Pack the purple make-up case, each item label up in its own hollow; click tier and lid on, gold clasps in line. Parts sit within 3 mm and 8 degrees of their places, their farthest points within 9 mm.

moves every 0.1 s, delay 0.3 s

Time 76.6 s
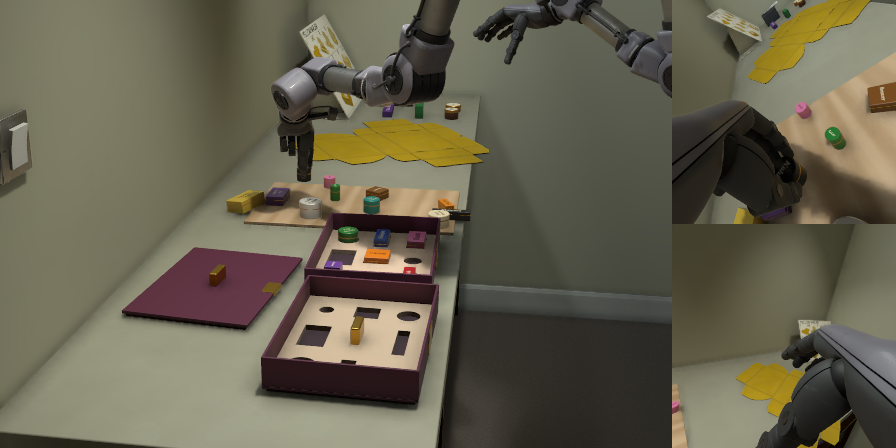C519 R587587792443582506457464583096t515488623i526605624m505606625r484606622l460602603e667586705 L482647752500600500496500400025t515474624i522433625m505433625r489460558l473462554e534583672

L528501454r500498499
L528501455500502499500
L528501454
L527501454499502500500
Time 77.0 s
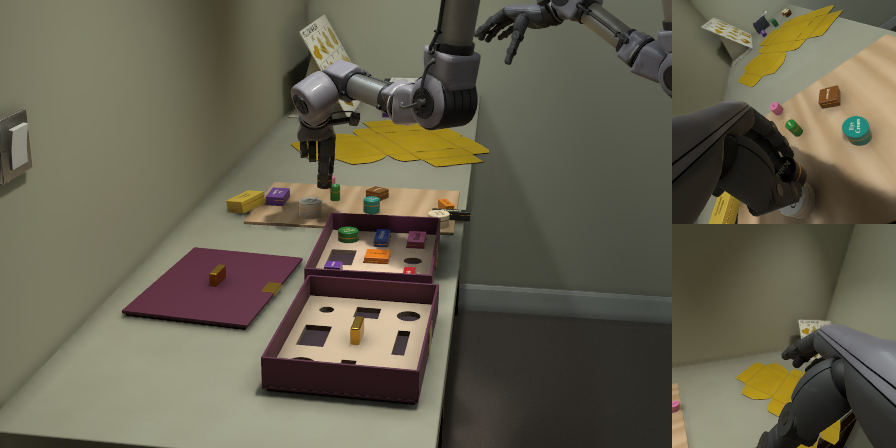C519 R587587792443582506457464583096t515488623i526605624m505606625r484606622l460602603e667586705 L493646733499600501494501400025t515473624i522433626m505433625r488458556l472461552e545589652

L528501455499502500500
L528501454500502499500
L527500454500502499500
L527500454500502500500
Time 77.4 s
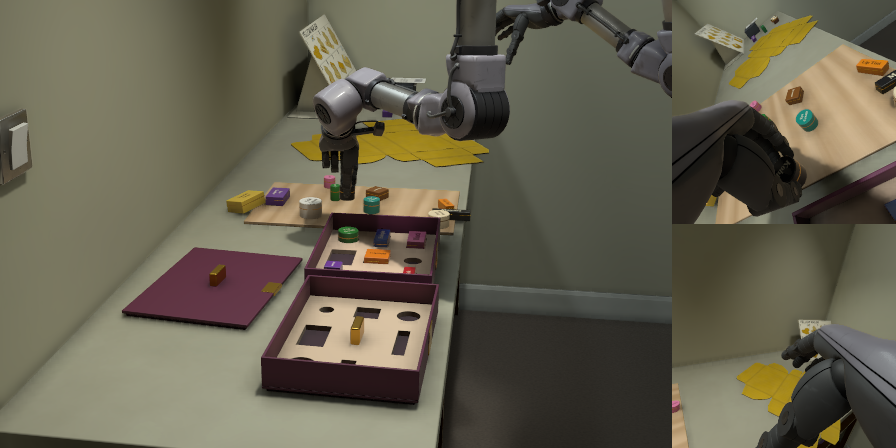C519 R587587792443582506457464583096t515488623i526605624m505606625r484606622l460602603e667586705 L505646713500600500491500400025t515473624i522433626m505433625r488457556l472460551e555588631

L527501456500502500500
L528501455t501492498i500505498m500504498l500499499
L527501455500502500500
L526503457i500504499
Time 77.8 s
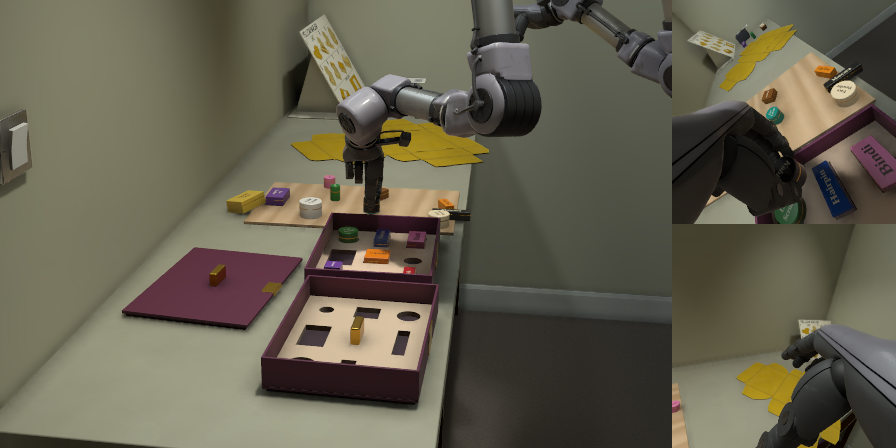C519 R587587792443582506457464583096t515488623i526605624m505606625r484606622l460602603e667586705 L517646694500600500489500401025t515473624i522433626m505433625r488457556l472460551e563581611

L523509461500502499500m500504499
L519516470
L511521482
L505523493
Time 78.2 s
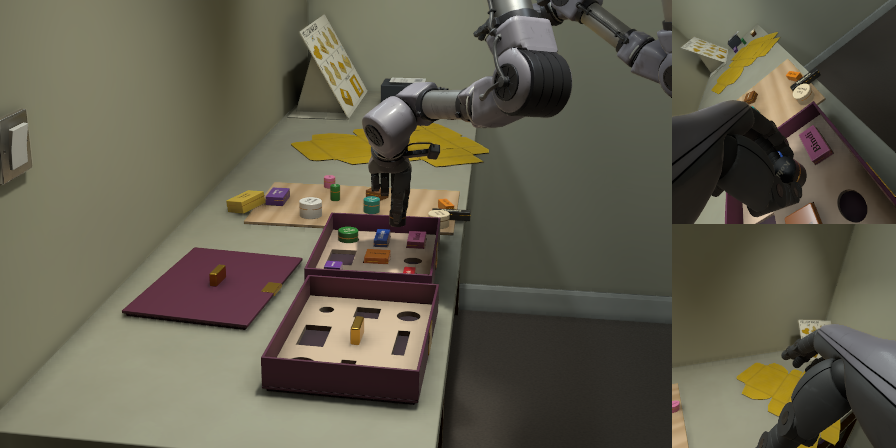C519 R587587792443582506457464583096t515488623i526605624m505606625r484606622l460602603e667586705 L528647674499600500486500401025t515474624i522433625m505433625r488457556l472460551e569568593

L500520500
L500514501
L500509500499500500500
L500505500
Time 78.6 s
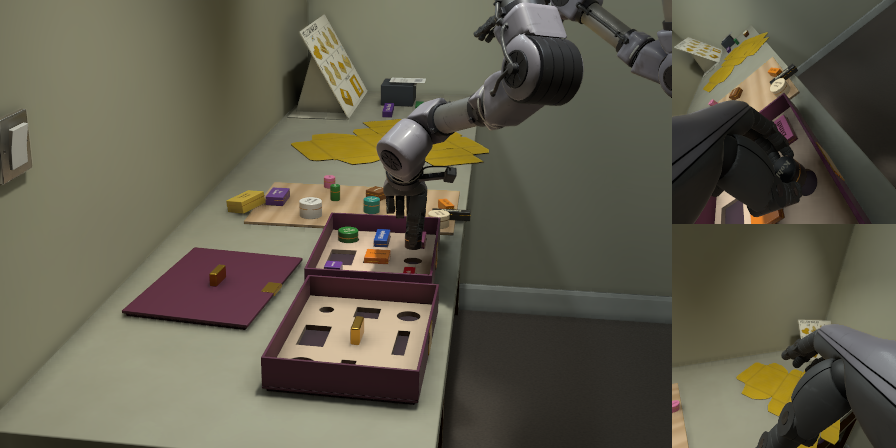C519 R587587792443582507457464583096t515488623i526605624m505606625r484606622l460602603e667586705 L534655666500600501485501401026t515474624i522433625m505433625r488457556l472460550e571564589

hold
hold
hold
L500501500
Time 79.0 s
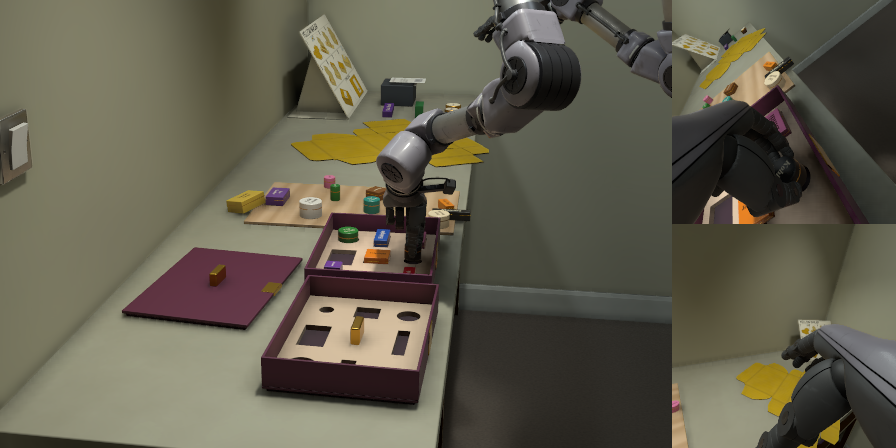C519 R587587792443582507457464583096t515488623i526605624m505606625r484606622l460602603e667586705 L534660666500600500485500401026t515474624i522433625m505433625r488457556l472460550e571566592

L500502499501500500500
L500504499
L500505499
L500505501
L500505501
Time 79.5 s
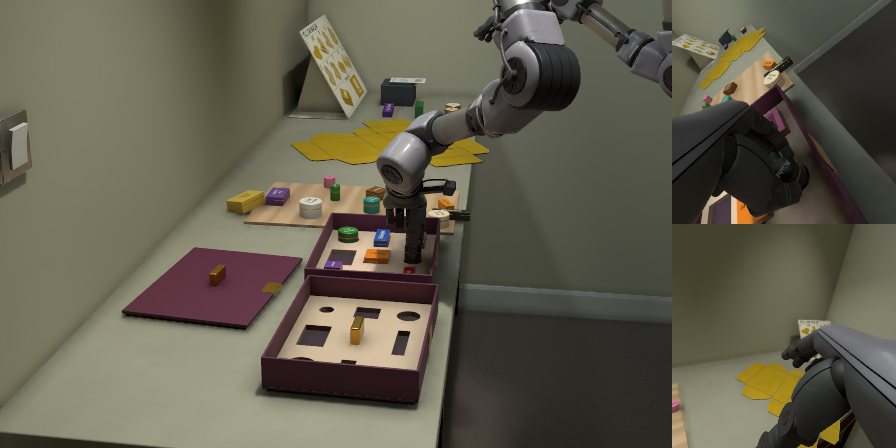C519 R587587792443582507457464583096t515488623i526605624m505606625r484606622l460602603e667586705 L534660666500600500485501401026t515474624i522433625m505433625r488457556l472460550e571567592

L500504500
hold
hold
hold
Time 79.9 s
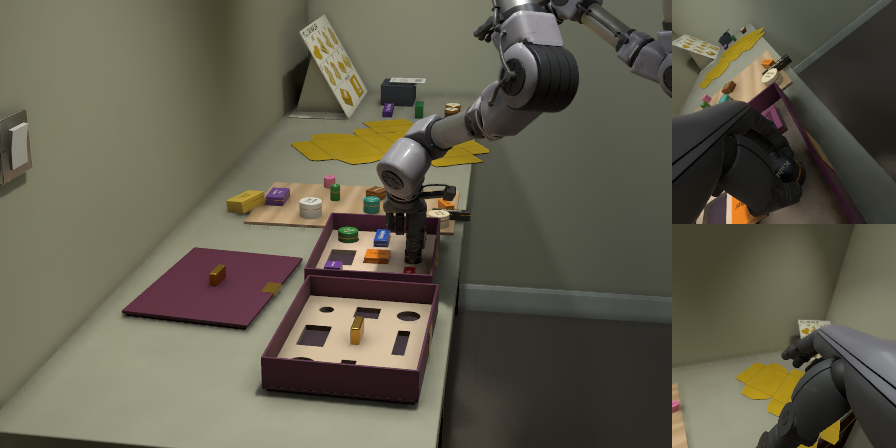C519 R587587792443582507457464583096t515488623i526605624m505606625r484606622l460602603e667586705 L534663666500600501485501401026t515474624i522433625m505433625r488457556l472460550e570567592

L500501500t500496499i500502499m500502499
L500501501t500501500i500501500m500501500
L500500501i500499500m500499500
L500499500
Lt500501500i500498500m500498500
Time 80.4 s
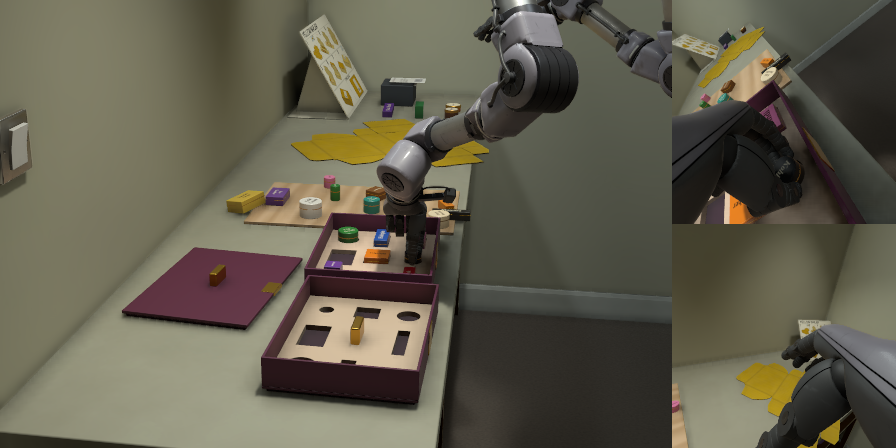C519 R587587792443582507457464583096t515488623i526605624m505606625r484606622l460602603e667586705 L534663666500600501485501401026t515474624i522433625m505433625r488457556l472460550e570568593

hold
Lt500505500i500495500m500495500
Li501495500m500495500r500502504l500501504
Lr500501505
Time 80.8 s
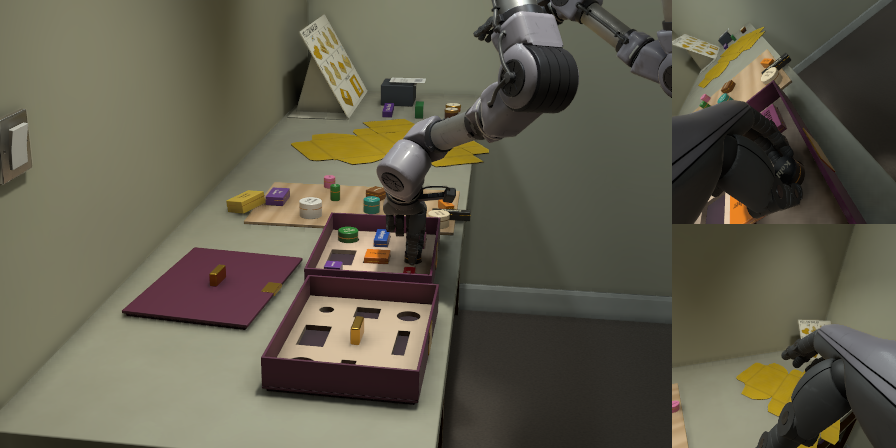C519 R587587792443582507457464583096t515488623i526605624m505606625r484606622l460602603e667586705 L534663666500600501485501401029t514476624i522431625m505431625r488457556l472460550e570568593

L500499500i500498500m500498500r500501505l500501504
L500493500r500501506l500501504
L500485501t501501500i500499500m500499500l500501504
L498476502t501505500i500496500m500496500r500501504l500501504
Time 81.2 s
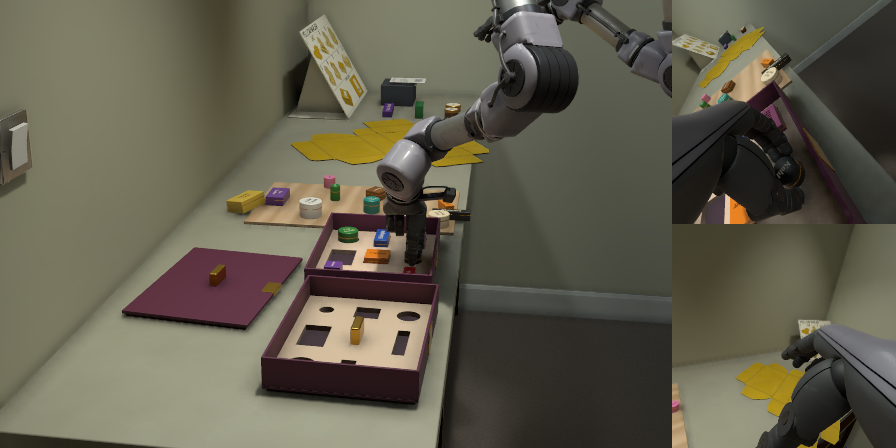C519 R587587792443582507457464583096t515488623i526605624m505606625r484606622l460602603e667586705 L534663666500600501485501401039t514480624i523426625m505426625r488458559l472461554e570568593

L495472506500498500500t500508500i501492500m500492500r500501502l500501503
L486475520500493500500t500510500i501490500m500490500
L477483534500489500500
L470491543500487500500
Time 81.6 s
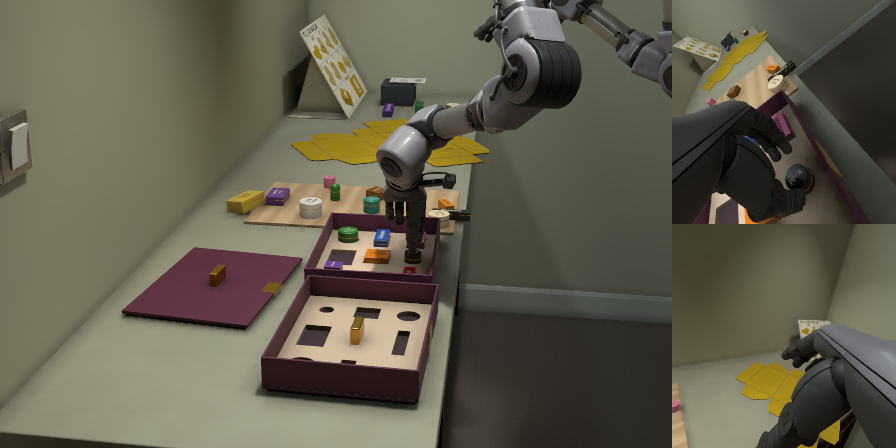C519 R587587792443582507457464583096t515488623i526605624m505606625r484606622l460602603e667586705 L533655666500600501485501401044t515482624i523424625m505424626r489459565l473462559e571565590

L469497543500486500500
L469500543500485500500
L469500544500485500500
L469500544500486500500
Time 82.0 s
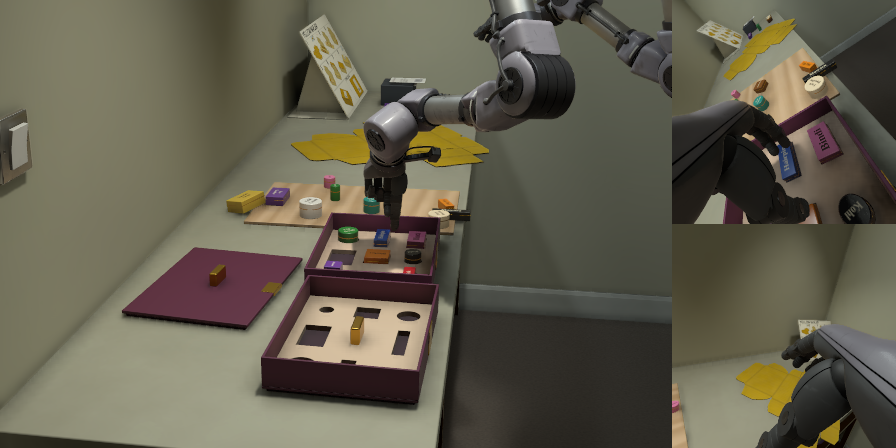C519 R587587792443582507458464583096t515488623i526605624m505606625r484606622l460602603e667586705 L523649681500600501502501400061t515491624i524415625m505415625r489460566l473462560e571571597

L468500544500486501500
L469500544500485501500
L470499543500486501500
L469499543500486501500
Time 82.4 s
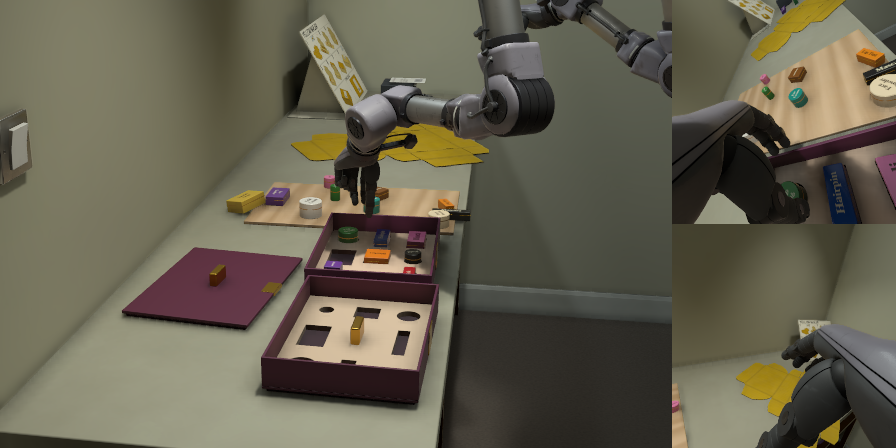C519 R587587792443582507458464583096t515488623i526605624m505606625r484606622l460602603e667586705 L510649700501600501523501403061t515491624i524415625m505415625r489460566l473462560e568582616

L470500542499486500500
L472501540499487500500
L475502536500488501500
L479505529500490501500
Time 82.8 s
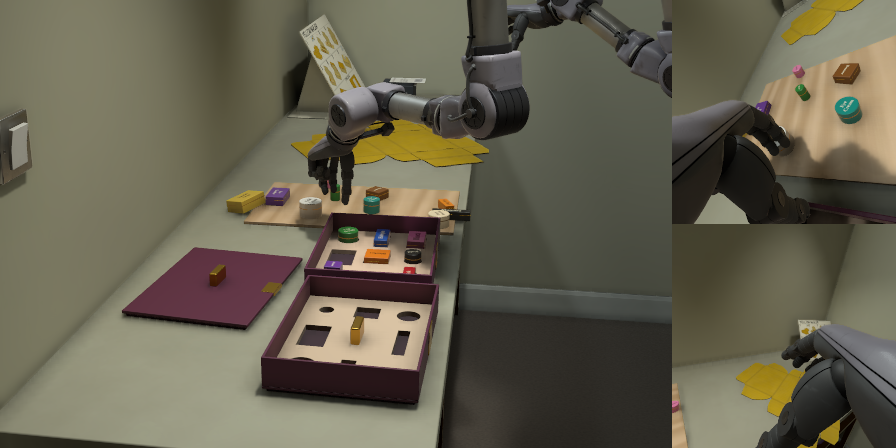C519 R587587792443582507458464583096t515488623i526605624m505606625r484606622l460602603e667586705 L497649718500600501543500410061t515491624i524415625m505415625r489460566l473462560e563588637

L484507522500492501500
L489509515500495501500
L494509508500497501500
L497507503500499500500
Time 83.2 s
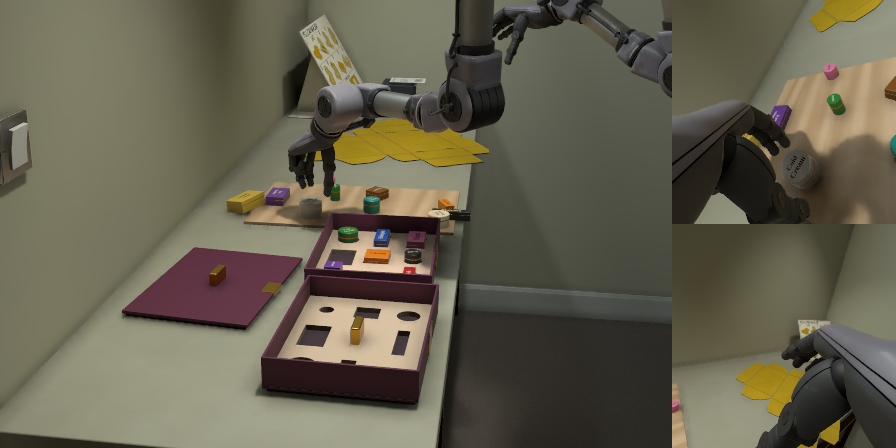C519 R587587792443582507458464583096t515488623i526605624m505606625r484606622l460602603e667586705 L487651733501600500558500418061t515491624i524415625m505415625r489460566l473462560e555589654

hold
hold
hold
L500506500
